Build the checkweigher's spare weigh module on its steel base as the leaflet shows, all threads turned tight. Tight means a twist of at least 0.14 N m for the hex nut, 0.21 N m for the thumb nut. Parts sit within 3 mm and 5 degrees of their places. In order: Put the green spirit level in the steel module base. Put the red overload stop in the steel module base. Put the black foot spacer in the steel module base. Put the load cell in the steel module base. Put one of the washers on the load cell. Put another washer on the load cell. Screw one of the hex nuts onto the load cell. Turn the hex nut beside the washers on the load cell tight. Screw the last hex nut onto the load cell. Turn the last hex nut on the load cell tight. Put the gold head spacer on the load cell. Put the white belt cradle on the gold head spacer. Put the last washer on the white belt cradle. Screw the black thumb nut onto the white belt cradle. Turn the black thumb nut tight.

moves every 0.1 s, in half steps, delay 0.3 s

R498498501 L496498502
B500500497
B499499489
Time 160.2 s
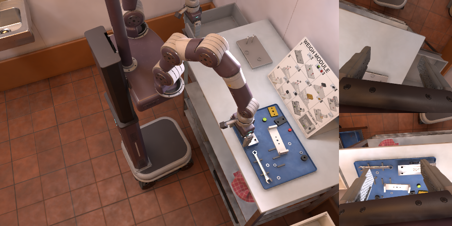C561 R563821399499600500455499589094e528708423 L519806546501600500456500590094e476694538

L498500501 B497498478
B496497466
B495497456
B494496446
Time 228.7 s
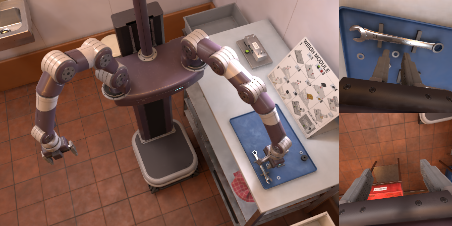C561 R376820377500600501593499537094e403708411 L606872385500600500468500595023e572768423

L501510502
L500504500
hold
hold
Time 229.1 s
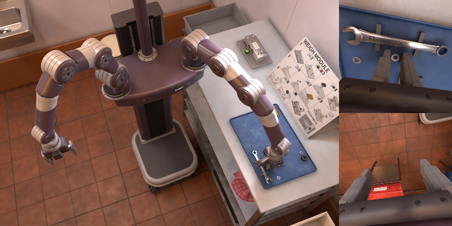C561 R376820377500600501593499537094e403708411 L606875385500600501468499595023e572772423

hold
L499502503498500501497
hold
L499502503500500500497
L499500503500500500497
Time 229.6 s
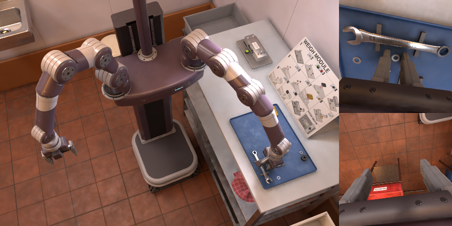C561 R376820377500600501593499537094e403708410 L606876385500600500468500595023e572772423

L499500503500500500497
L499500503501500502497
hold
hold
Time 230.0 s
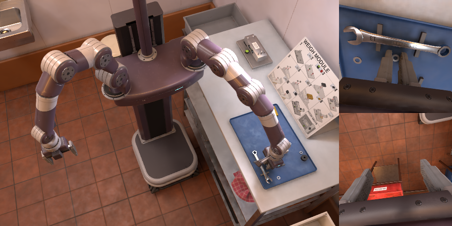C561 R376821377500600501593499537094e403708411 L606876385500600500468501595016e572772423

hold
L499500503500500500497
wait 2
L499498503500500500505
L499496503500494500500
L499494503500468500500
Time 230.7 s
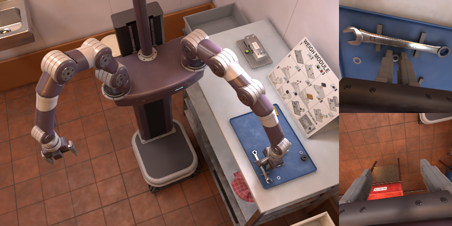C561 R376820377500600501593499537094e403708411 L606876385500600500468500595015e572772423

L501496502500444500500
L501500502500456500500
L501504502500482500500
hold
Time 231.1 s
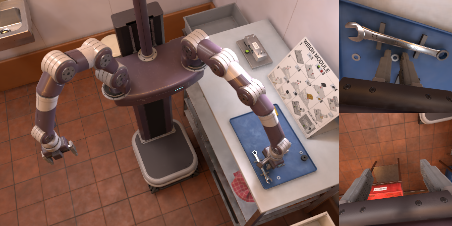C561 R376820377500600501593499537094e403708411 L606875385500600500449500586020e572771423

hold
L499500503500502500497
hold
L499502503500500500497
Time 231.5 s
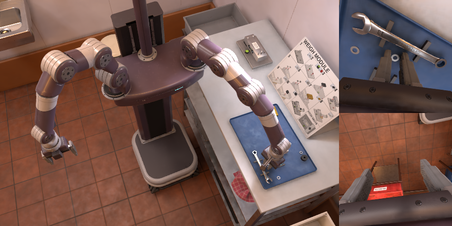C561 R376820377500600501593499537094e403708411 L606876385500600500442500581020e572772423

hold
L499500503500500500497
hold
hold
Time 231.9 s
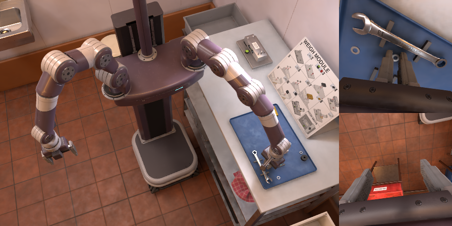C561 R376821377500600501593499537094e403708411 L606876385500600500442500581014e572772423

hold
L499480503
L500460509
L502448539500502500500
L500452576500504500500
L501462602501504502500
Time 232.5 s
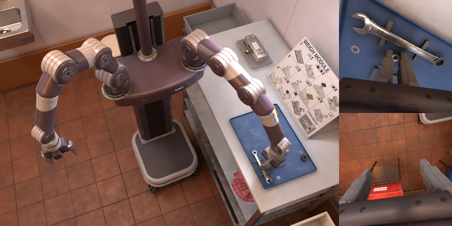C561 R376820377500600501593499537094e403708411 L606872385500600500442500581014e572768423

L500472614501504502500
L500480616501504502500
L501482615501504502500
L501482615501506502500
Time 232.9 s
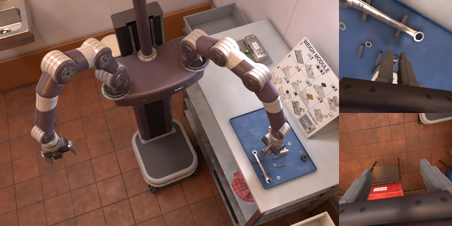C561 R376820377500600501593499537094e403708411 L607864404500600499444501583014e576751432

L501482615502506499500
L500482618502504499500
L500482616503504501500
L501482615501506502500
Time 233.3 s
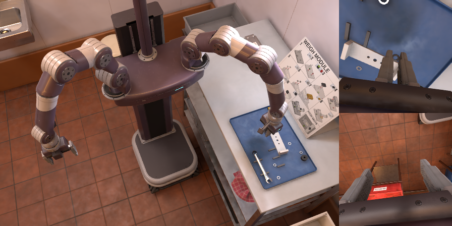C561 R376820377500600501593499537094e403708410 L607861427500600499448501585014e580742444

L503482615
L501482615502504499500
L501482615502506499500
L501482615
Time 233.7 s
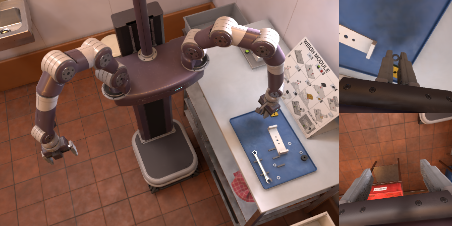C561 R376820377500600501593499537094e403708410 L608857451500600499450501587014e583736460

L500482616503504501500
L501482615503506501500
L501484615
L503484615500504500500
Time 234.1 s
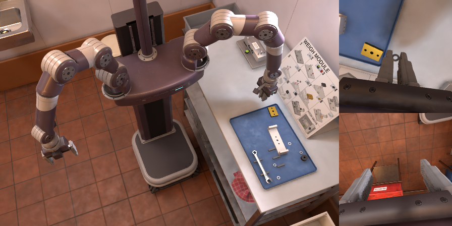C561 R376820377500600501593499537094e403708410 L608854475500600499453501588014e584731477

L503482615500506500500
L501482615503506501500
L502482617503504501500
L504484616502504499500
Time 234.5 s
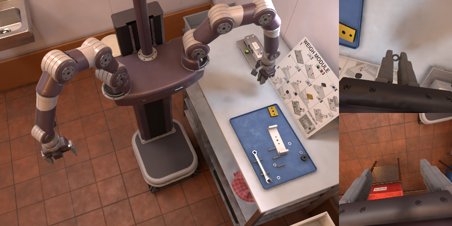C561 R376820378500600501593499537094e403708410 L609850498500600498457501590014e582729494

L503484615502504499500
L501482615503506501500
L501482615503506501500
L503482615
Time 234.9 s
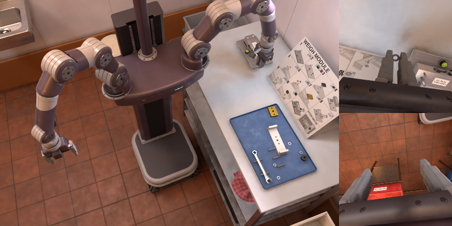C561 R376820378500600501593499537094e403708410 L609847522500600499460501592014e579729509

L504482616502504499500
L504484616502506499500
L504484616502506499500
L501484615503504501500
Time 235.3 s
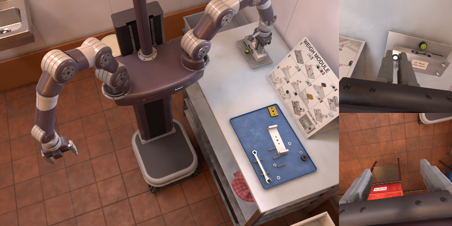C561 R376820378500600501593499537094e403708410 L610843546500600499463501593014e575732522

L502488613503504501500
L502510599502504499500
L501534580502504499500
L501546547
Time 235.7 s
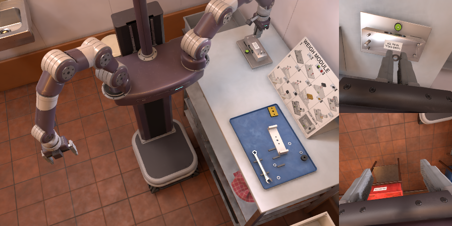C561 R376820378500600501593499537094e403708410 L610840570499600499466501594014e572740533

L500544518
L501526502
L499508498
hold
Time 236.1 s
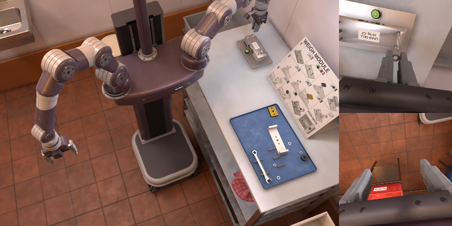C561 R376820378500600501593499537094e403708410 L611849581499600499468501595014e572753539

hold
hold
hold
L502500499
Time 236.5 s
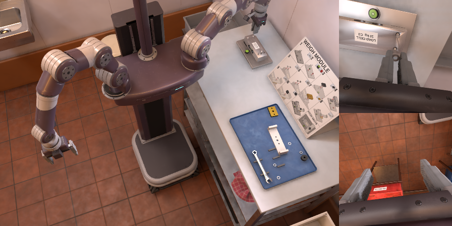C561 R376820378500600501593499537094e403708410 L611850581500600500468500595014e572754539

hold
hold
hold
L499512498
L498526496
